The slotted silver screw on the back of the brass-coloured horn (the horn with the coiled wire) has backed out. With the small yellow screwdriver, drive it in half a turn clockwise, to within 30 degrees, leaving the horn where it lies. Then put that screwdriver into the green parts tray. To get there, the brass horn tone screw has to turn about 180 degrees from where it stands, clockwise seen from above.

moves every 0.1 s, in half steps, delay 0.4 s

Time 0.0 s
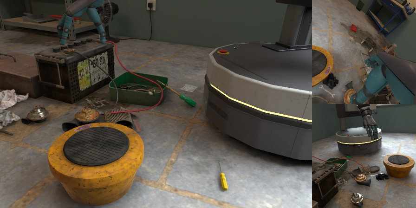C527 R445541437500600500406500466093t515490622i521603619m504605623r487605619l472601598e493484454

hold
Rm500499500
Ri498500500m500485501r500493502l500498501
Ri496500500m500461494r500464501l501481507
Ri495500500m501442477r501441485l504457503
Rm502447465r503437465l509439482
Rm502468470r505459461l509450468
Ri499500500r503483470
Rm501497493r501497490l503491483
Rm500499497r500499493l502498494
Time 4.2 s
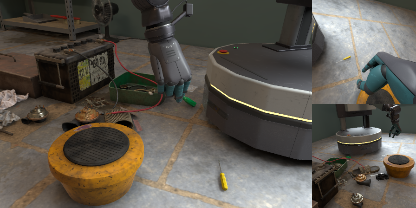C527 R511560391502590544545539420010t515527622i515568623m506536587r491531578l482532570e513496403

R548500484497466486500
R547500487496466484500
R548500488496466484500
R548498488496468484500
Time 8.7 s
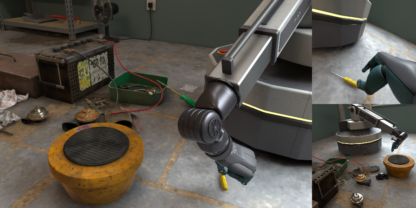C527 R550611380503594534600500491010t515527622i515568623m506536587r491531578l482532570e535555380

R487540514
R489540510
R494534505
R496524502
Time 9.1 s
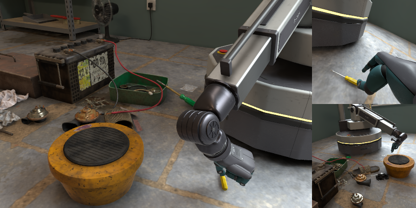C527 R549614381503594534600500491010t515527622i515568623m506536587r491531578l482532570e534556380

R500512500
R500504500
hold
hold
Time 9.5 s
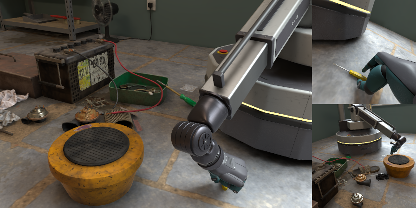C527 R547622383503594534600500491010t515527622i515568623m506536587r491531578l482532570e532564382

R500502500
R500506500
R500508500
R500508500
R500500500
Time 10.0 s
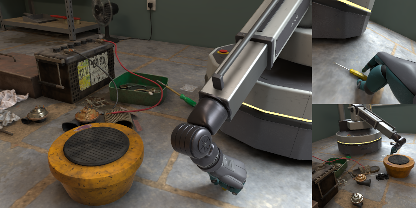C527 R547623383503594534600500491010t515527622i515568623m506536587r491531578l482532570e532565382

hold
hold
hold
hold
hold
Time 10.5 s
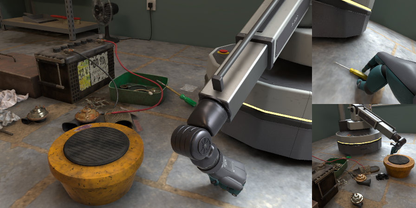C527 R547624383503594534600500491010t516527622i515568623m506536587r491531578l482532570e532566381

Ri500498500
Rt499504500i500494499
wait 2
Rt500505500i500500501
hold
Rt500505500
Rt499505500i500498500
Rt500505500i501496499
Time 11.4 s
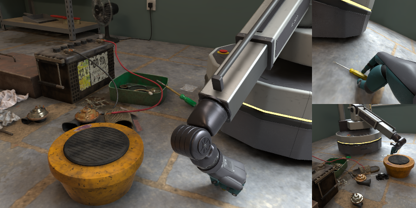C527 R547623383503594534600500491005t515529622i516562622m506536587r491531578l482532570e532566381

Rt500505499i501495499
Rt499506499
Rt500505498i499504501
Rt500512495i500496499m501499497r500499497l501500499
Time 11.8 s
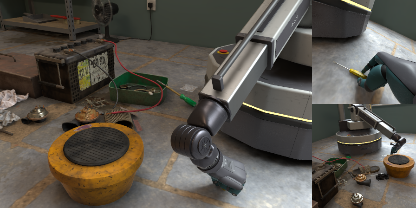C527 R547623383503594534600500491002t516532622i516563622m506536587r491531578l482532570e532566381

Rt502519492i502487496m501498496r500499496l501499496
Ri503482495m501498496l502499496
Rt501508497i502489497m500498496r500499496l502499496
Rt500504499i501493499m500498496r500499496l502500496
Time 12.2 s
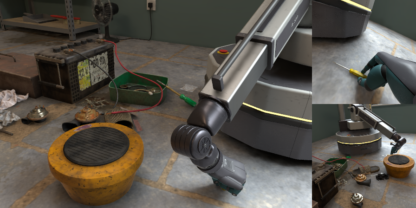C527 R547623383503594534600500491000t516535622i516562622m506536587r491531578l482532570e532565381

Rm500498496r500499496l501499496
Rm500499496r500499496l501499496
Rt500509498i501490498m500499496r500499496l500499496
Rm500499496r500499496
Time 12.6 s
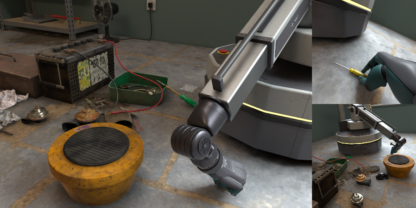C527 R547624383503594534600500491000t516538621i516562622m507534583r492530575l483531566e532566381

Rt501510497m500499496r500499496
R498488501t501512496i501490497m500499496r500499496l501501499
R497474499t501514495i502487497m500500496r500500496l501501499
R495454498500498500500t501510497i501491498
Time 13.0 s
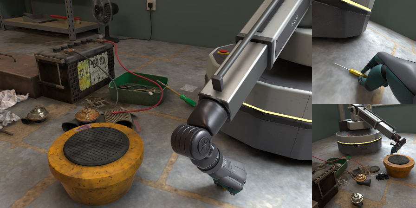C527 R547624383503594534600500491000t515536622i516561622m507533578r492529570l484530561e532566381

R490438498500496500500m500500497l500501499
R480424497501494502500t502510497m500501498r500500497
R469414493501490502500t502511496m500501498
R457414491501484502500t502514495i502489497r500501498
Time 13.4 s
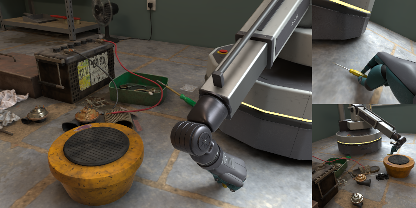C527 R547621383503594534600500491000t515537622i516561622m507532574r492528567l484530558e532563382

R445418490499478503500t502516494i502486496r500501498
R435424489500476504500t502518493i502484495
R430432487500474504500t502519492i503481494
R420442485498470505500t503521491i504479493
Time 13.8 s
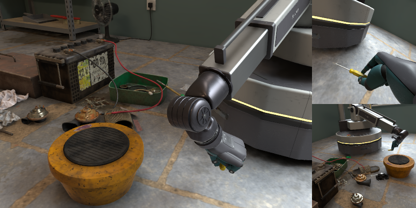C527 R542603382500594534600501497000t515536623i516561622m507533570r492528565l483531556e530550380

R414454486498468505500
R408470487499468507500i503480493
R402482486499468507500
R401490484499468507500
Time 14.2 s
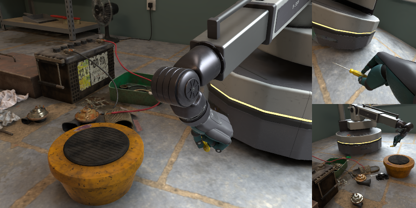C527 R527587379491594532599504515000t515537622i516561622m507533570r492529564l483531556e522535374

R401498484499468507500
R402506486499470507500
R402512486498472505500t506520491
R411516486500476504500
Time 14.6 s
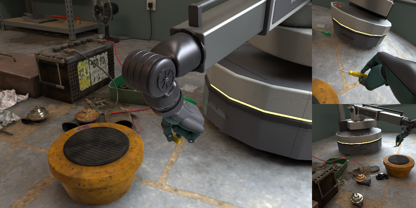C527 R507581376481594527592508537000t514538622i518561622m507533570r492529564l483531556e511528368

R423518486500480504500
R441516490500486504500
R456514494499490503500
R476510497t503519492i502482494
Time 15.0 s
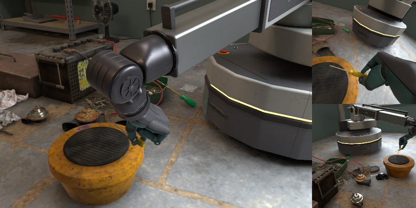C527 R489582373473594522584511553000t514538622i517561622m507533570r492529564l483531556e498529362

Rt502512496i501488497m500500499
Rt501509497i500492498
hold
hold
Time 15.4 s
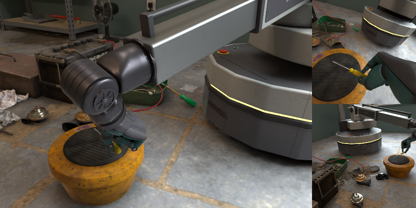C527 R475586371469593519577513562000t517537622i517561622m507533570r492529564l483531556e489531358

R500508496
R502518490
R501520488
R500516491
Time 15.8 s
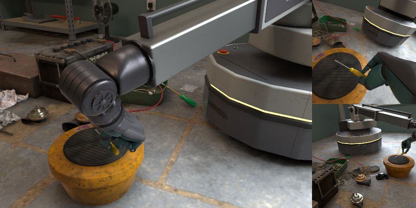C527 R475586371469593519577513563000t517537623i516561622m507533570r492529564l483531556e489532358

R500510496498500501500
hold
hold
hold
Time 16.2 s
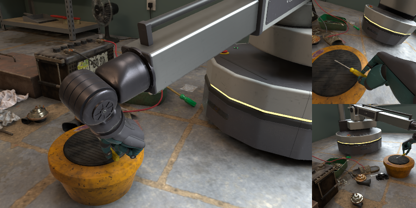C527 R475589369469593519577513563000t517537623i516561622m507533570r492529564l483531556e489535356

R500502500
R500504500
R500506500
R500508500t499509497
R500508500
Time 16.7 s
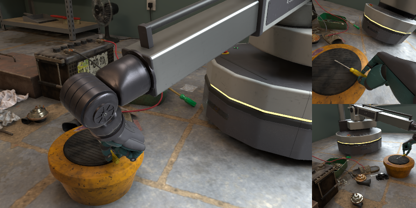C527 R475590368468593518577514563000t517537623i516561622m507533570r492529564l483531556e489536356

R500498500
Rt500511496i501491498
hold
hold
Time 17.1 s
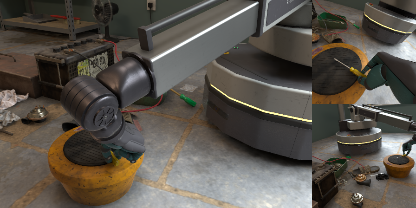C527 R475592368468593518577514563000t516537623i516561622m507533570r492529564l483531556e489537356

hold
hold
Rt501509497i501493498
Rt500503499i500498499r500500499
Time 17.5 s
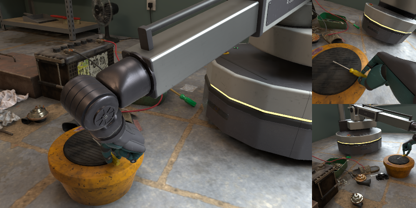C527 R475591368468593518577514563000t515536623i516560622m507533570r492529564l483531556e489537356

Rt500499500i500501500r500500499l499500500
Rr499500500l499500500
Rt500499500r499500500l501500500
Rt500499500i500501500r500500501l501500500
Rt500497500i499503501r501500500
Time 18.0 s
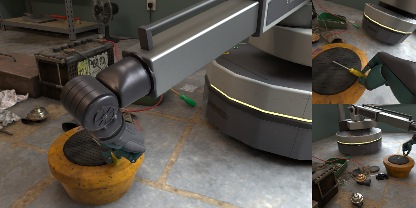C527 R475591368468593518577514563000t515536623i516561622m507533570r492529564l483531556e489537356

Rt500492499i499507501m500500504r500500503l500500502
Rt500492499i499507501m500501505r499501506l500500508
Rt500495499i500503500m500502511l500500510
Rm500501506l500500506
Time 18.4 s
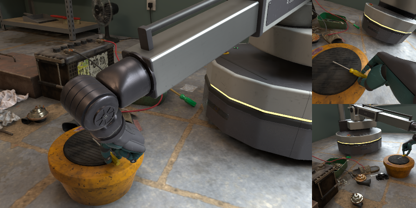C527 R475591368468593518577514563000t515534623i516563622m507533570r492529565l483531556e489537356

Ri500499500m500500508r500501503l500500506
Rm499501506r500501503l500500505
Rr500501503
Rr500501503
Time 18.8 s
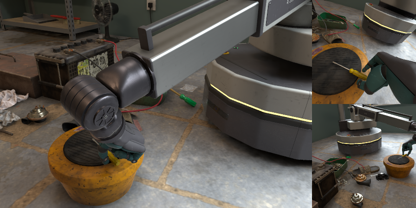C527 R475591368468593518577514563009t515527622i515569623m507534577r492530571l483531563e489537356

Rm500501503r500500502l500501502
Rm500501502r500500502
R501498502l500501502
R504486503m500501501l500501502
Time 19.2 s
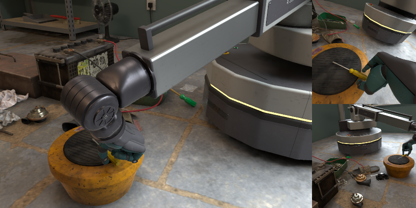C527 R475591368468593518577514563010t515527622i515568623m506535584r492531576l482531568e489537356

R506468503
R509448504
R512436505
R512444505
R508460503
R505478502
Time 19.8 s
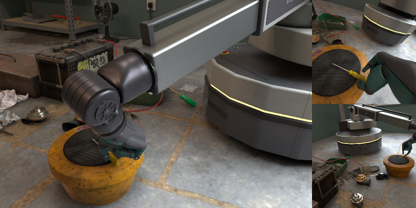C527 R476588369468593518577514563010t515527622i515568623m506536587r492531578l482532570e490534357

hold
hold
hold
Rt500499500i500502500m500501501
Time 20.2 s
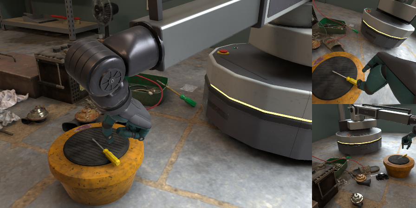C527 R478578370468593518577514563010t515527622i515568623m506536587r492531578l482532570e492524358

Rt500491502i501511501m499506511
Rt500478502i503522499m498523527
Rt500472501i506528497m498552534
Rt500474499i506523497m501559526
Rt500481498i506516496m502541512
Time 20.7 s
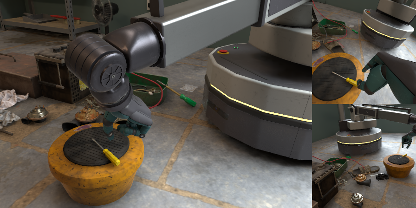C527 R479576370468593518577514563011t515527622i515569623m506537587r492531578l482532570e493523358

Rm502524500
Rm501511499
Rm500507499
R500500500499502503500t500503500i500496502m500497500
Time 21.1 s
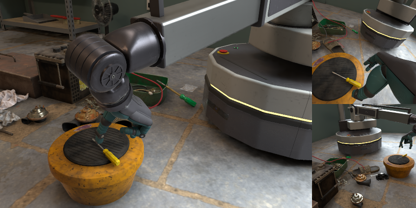C527 R479576370468593518577514563072t515501624i520596621m504580622r492531578l482532570e493523358

R500500500500506509500t500507500i500493502m500491500
R502500499500512518500t500510500i500490503m500489500
R504500498501518527500t500511500i500490503m500489500
R504502498498520530500t500510500i500492502m500490500
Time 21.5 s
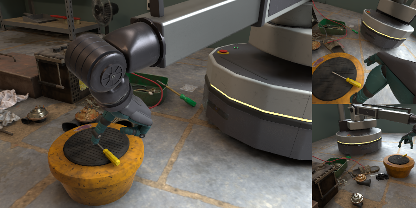C527 R479576370468593518577514562093t515490622i524604619m506605623r492531578l482532570e493523358

R501502497496522531500t500511500i500491501m500489500
R502502499494522532500t500510500i500491501m500489500
R502502499494522532500t500508500i500489500m500488500
R502502499493524531500t500506500i500489500m500488500
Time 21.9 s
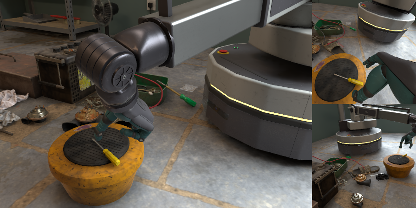C527 R479576369458588522579524556079t515500622i524594622m506594623r492531578l482532570e496523358

R501502497493524529500t500506500i500491500m500488500
R503502496490522528500t500506500i500492500m500494500
R504502498490522528500t500507500i500494500m500494500
R502502499488524529500t500508500i500493500
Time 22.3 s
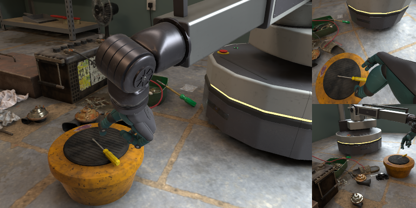C527 R478576369441575528579547540052t515512622i524581623m506578623r492531578l482532570e503523359

R499502498487524527500t500508500
R499502498487524527500t500504500
R499502498484524526500t500502499
R501502497484524526500t500503500
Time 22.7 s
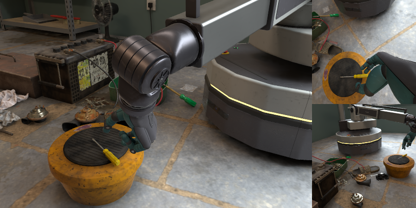C527 R478576369431564535572566522035t515520622i524571623m506569623r492531578l482532570e508523360

R501502497483522524500t500503500
R499500498482522525500
R499500498481524524500
R499502498481524524500
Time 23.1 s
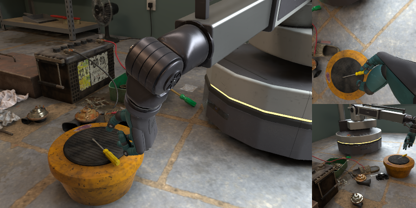C527 R478576369426553542559580502027t515525622i523567623m506567623r492531578l482532570e513524362

R499502498481524524500
R499502498480524522500
R499502498480524522500
R499502498478524523500
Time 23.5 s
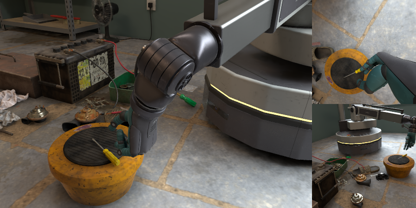C527 R478576368425546548544588484024t516528622i523567623m506567623r492531578l482532570e517525364

R497504499480524522500
R498504496479524520500
R498504496479524520500
R499504498480524522500
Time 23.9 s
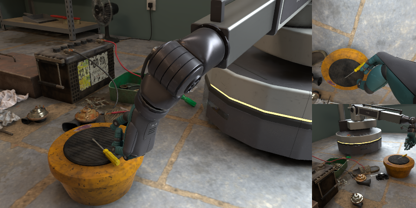C527 R478577368428540556521590463024t516528622i523567623m506567623r492531578l482532570e521526366

R496506497482524521500
R496506497480524522500
R499508498480524522500
R499508498480524522500
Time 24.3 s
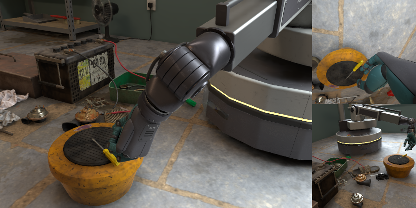C527 R477578368432539562502586448024t516528622i523567623m506567623r492531578l482532570e524528368

R496508497480524522500
R496506497478522523500
R497508499477522521500
R500508500475522522500
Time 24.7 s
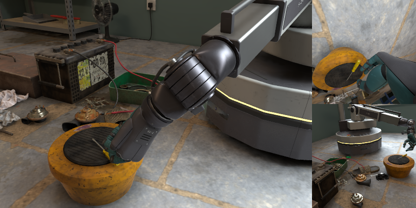C527 R477579368438538569478576439024t516528622i523567623m506567623r492531578l482532570e527531368

R499508498475520522500
R497506499475518522500
R497506499474518523500
R499508498473516521500
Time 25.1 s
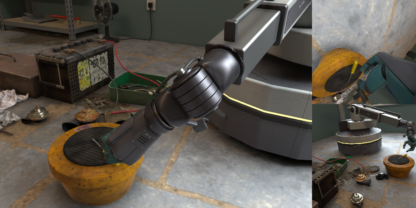C527 R477581367445540573453557433024t516528622i523567623m506567623r492531578l482532570e529535368

R500508500472516519500
R498506501470516520500
R498506501470514520500
R498506501474510518500
